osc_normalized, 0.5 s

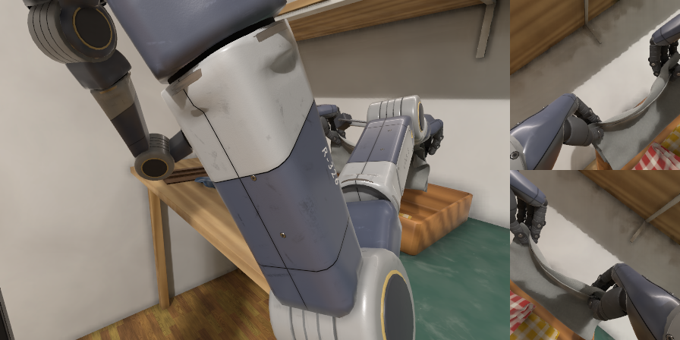R 660 -107 946, 61 16 -77, 75 18 63, 0, tips 16 40 123, 22 55 125, 4 55 125, -13 50 122, -28 52 109. L 661 83 957, 61 -16 -77, -75 19 -63, 0, tips 16 -38 126, 22 -53 126, 4 -51 127, -13 -47 122, -28 -49 109. Base. Camera 35 -390 1070, 56 78 -27, 81 -58 1

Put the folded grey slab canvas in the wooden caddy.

[0.468, 0.007, -0.057, -0.013, 0.031, 0.004, 1.00, 0.000, 0.000, 0.000, 0.000, 0.000, 0.000, 0.000, 0.000, 0.000, 0.000, 0.000, 0.000, 0.000, 0.000, 0.000, 0.477, 0.009, -0.027, 0.006, 0.027, -0.002, 0.99, 0.000, 0.000, 0.000, 0.000, 0.000, 0.000, 0.000, 0.000, 0.000, 0.000, 0.000, 0.000, 0.000, 0.000, 0.000, 0.000, 0.000, 0.000]
